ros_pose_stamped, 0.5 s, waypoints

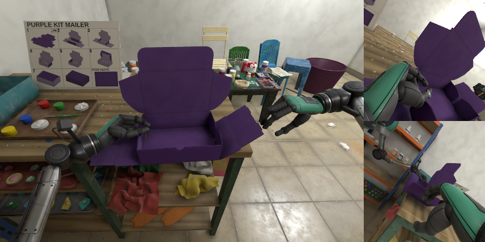R 571 -289 865, -3 58 -81, -3 81 58, 52, tips 15 12 124, 24 80 125, 6 79 125, -10 40 66, -21 39 59. L 580 94 860, 6 -98 -19, -99 -4 -11, 0, tips 20 -39 122, 17 -61 125, 7 -43 72, -10 -40 65, -21 -39 58. Base. Head -2 26. Camera 197 -3 1205, 77 -2 -64, -3 -100 1
right_pose: {position: {x: 0.5706, y: -0.2893, z: 0.8646}, orientation: {x: 0.018, y: -0.952, z: -0.306, w: 0.008}}
right_gripper: {position: 0.0519}
right_thumb: {thumb_x: 0.0155, thumb_y: 0.0124, thumb_z: 0.1242}
right_index: {index_x: 0.0237, index_y: 0.0797, index_z: 0.1251}
right_middle: {middle_x: 0.0059, middle_y: 0.0789, middle_z: 0.1249}
right_ring: {ring_x: -0.0095, ring_y: 0.0400, ring_z: 0.0658}
right_little: {little_x: -0.0214, little_y: 0.0389, little_z: 0.0593}
left_pose: {position: {x: 0.5799, y: 0.0943, z: 0.8605}, orientation: {x: 0.534, y: -0.558, z: 0.486, w: 0.409}}
left_gripper: {position: 0.0000}
left_thumb: {thumb_x: 0.0203, thumb_y: -0.0387, thumb_z: 0.1223}
left_index: {index_x: 0.0171, index_y: -0.0610, index_z: 0.1247}
left_middle: {middle_x: 0.0065, middle_y: -0.0432, middle_z: 0.0720}
left_ring: {ring_x: -0.0099, ring_y: -0.0399, ring_z: 0.0650}
left_little: {little_x: -0.0214, little_y: -0.0395, little_z: 0.0584}
base: {forward: 0.0000, left: 0.0000, turn_left: 0.000}
head: {pan: -0.028, tilt: 0.449}

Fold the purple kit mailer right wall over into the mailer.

right_pose: {position: {x: 0.5698, y: -0.2361, z: 0.8857}, orientation: {x: 0.018, y: -0.935, z: -0.355, w: 0.009}}
right_gripper: {position: 0.0462}
right_thumb: {thumb_x: 0.0154, thumb_y: 0.0158, thumb_z: 0.1243}
right_index: {index_x: 0.0237, index_y: 0.0766, index_z: 0.1251}
right_middle: {middle_x: 0.0059, middle_y: 0.0777, middle_z: 0.1259}
right_ring: {ring_x: -0.0105, ring_y: 0.0400, ring_z: 0.0658}
right_little: {little_x: -0.0212, little_y: 0.0389, little_z: 0.0593}
left_pose: {position: {x: 0.5805, y: 0.0938, z: 0.8503}, orientation: {x: 0.537, y: -0.554, z: 0.482, w: 0.415}}
left_gripper: {position: 0.0083}
left_thumb: {thumb_x: 0.0154, thumb_y: -0.0313, thumb_z: 0.1239}
left_index: {index_x: 0.0156, index_y: -0.0649, index_z: 0.1253}
left_middle: {middle_x: 0.0064, middle_y: -0.0435, middle_z: 0.0723}
left_ring: {ring_x: -0.0099, ring_y: -0.0399, ring_z: 0.0651}
left_little: {little_x: -0.0210, little_y: -0.0396, little_z: 0.0578}
base: {forward: -0.0001, left: 0.0000, turn_left: 0.000}
